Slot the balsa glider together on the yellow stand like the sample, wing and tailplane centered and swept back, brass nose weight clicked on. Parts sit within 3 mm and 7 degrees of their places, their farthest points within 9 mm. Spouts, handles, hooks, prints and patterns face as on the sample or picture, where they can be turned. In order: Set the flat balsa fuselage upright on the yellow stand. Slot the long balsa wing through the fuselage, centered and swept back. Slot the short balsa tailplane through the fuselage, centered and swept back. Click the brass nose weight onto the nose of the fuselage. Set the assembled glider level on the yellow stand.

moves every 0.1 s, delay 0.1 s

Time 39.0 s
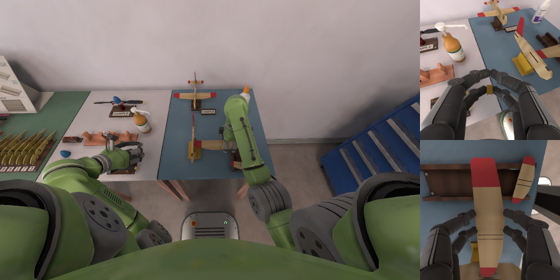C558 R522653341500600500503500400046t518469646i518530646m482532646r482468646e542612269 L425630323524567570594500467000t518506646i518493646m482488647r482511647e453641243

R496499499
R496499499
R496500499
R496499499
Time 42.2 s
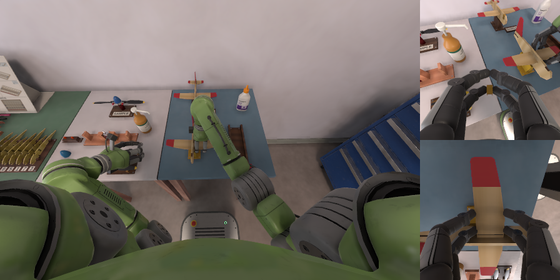C558 R488654341491600500504500400046t519469646i518531646m482532646r482468646e531610277 L425630323524567570594500467000t518506646i518493646m482488647r482511647e453641242

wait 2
Rt500507499i500489498m500489498r500512498
Rt501500500i500499500m500499500r500501500
Rt500499500i500501500m500501500r500499500
Rt500499500i500501500m500501500r500499500
Rt500498500i500502500m500502500r500498500
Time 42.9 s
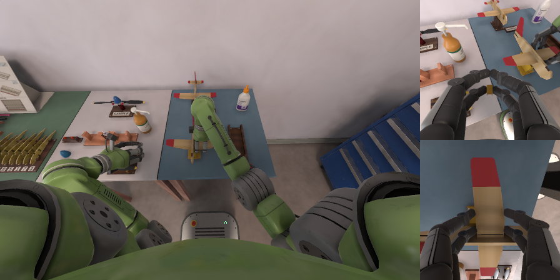C558 R488654341490600500504500400049t519467646i518532646m482534646r482466647e531610277 L425630323524567570594500467000t518506646i518493646m482488647r482511647e453641242

Rt500497500i500502500m500502500r500498500
Rt500496500i500504500m500504500r500496500
Rm500502500r500497500
Rr500498500
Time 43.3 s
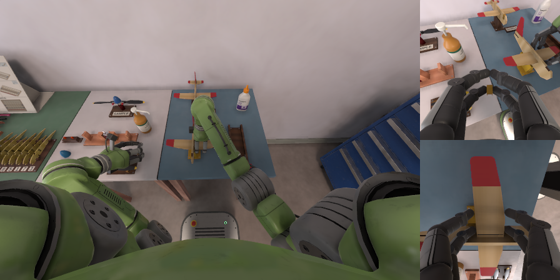C558 R488654341490600500504500400056t519464647i518535646m482537646r482464647e531610277 L425630323524567570594500467000t518506646i518493646m482488647r482511647e453641242

hold
hold
Ri500501500
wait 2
R501499499
Rt500503500i500497500m500497500r500503500
Rt500505500i500495500m500495500r500505500
hold
Rt500505500i500495500m500495500r500505500
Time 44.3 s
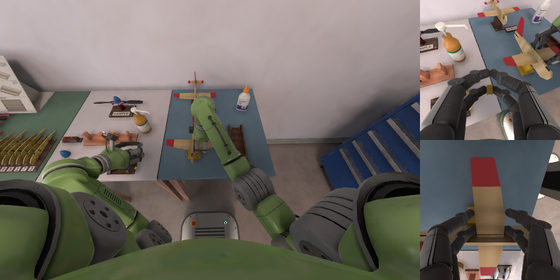C558 R488654341491600500504500400052t519466647i518534646m482534646r482465647e531610277 L425630323524567570594500467000t518506646i518493646m482488647r482511647e453641242

Rt500505500i500495500m500501500r500501500
Rt500503499m500495499r500505499
Rt500506498i500491498m500489498r500510498
Rt500509498i500486497m500484497r500514497
Rm500486497
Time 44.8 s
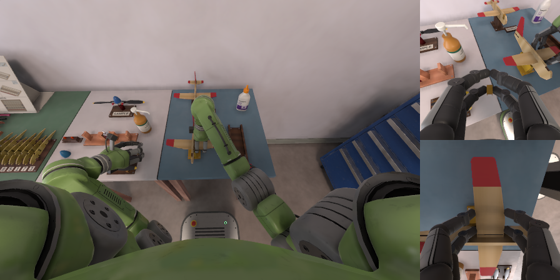C558 R488654341491600500504500400048t519468646i518532646m482533646r482467646e531610277 L425630323524567570594500467000t518506646i518493646m482488647r482511647e453641242

Ri500488497
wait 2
R500499499t500513497i500482496m500481496r500520496
R500499499500500499500t500514496i500480494m500479494r500522494
R499498499501500497500t500515496m500478494
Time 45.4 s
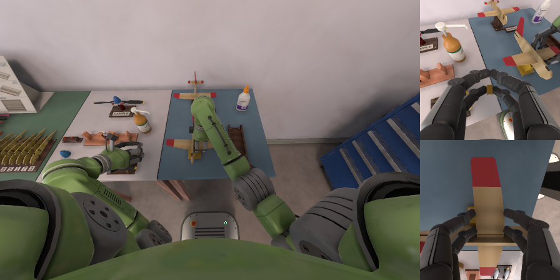C558 R488654341491600500504500400046t519469646i518531646m482532646r482468646e531610277 L425630323524567570594500467000t518506646i518493646m482488647r482511647e453641242

R498498499501500496500i500479494r500522494
R498498498500500496500
R498498498500500496500
R498498499500500497500
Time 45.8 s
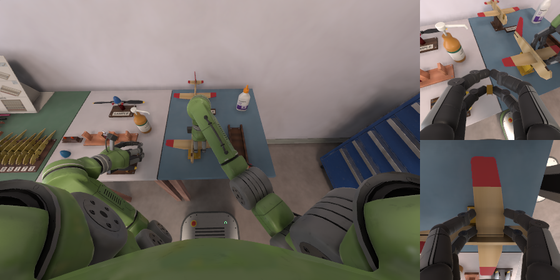C558 R487653341496600500504500400046t519469646i518531646m482532646r482468646e530609278 L425630323524567570594500467000t518506646i518493646m482488647r482511647e453641242

hold
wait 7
Rt500507499i500490498m500489498r500511498
Rt500499500i500499500m500499500r500501500
Ri500501500m500501500r500499500
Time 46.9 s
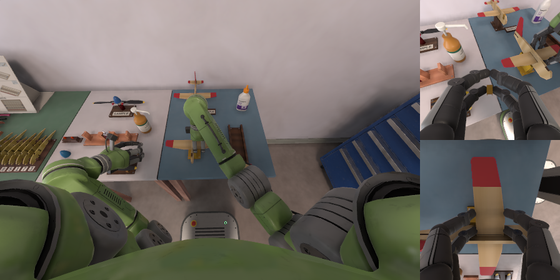C558 R487653341498600500504500400047t519469646i518531646m482532646r482468646e528608278 L425630323524567570594500467000t518506646i518493646m482488647r482511647e453641242

Rt500499500i500501500m500501500r500499500
Rt500499500i500502500m500502500r500499500
Rt500498500i500502500m500502500r500498500
Rt500496500i500504500m500504500r500496500
Rt500497500i500503500m500502500r500497500
hold
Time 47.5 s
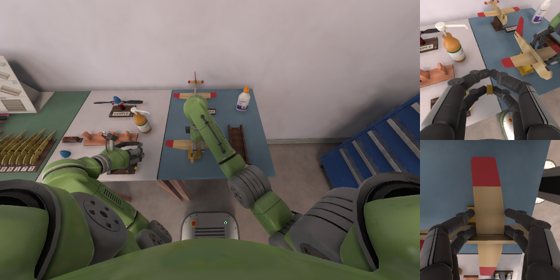C558 R487653341498600500504500400053t519465646i518534646m482536646r482464647e528608278 L425630323524567570594500467000t518506646i518493646m482488647r482511647e453641242

hold
Ri500501500
Rm500501500
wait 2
R501498499
R502496499
R504490498
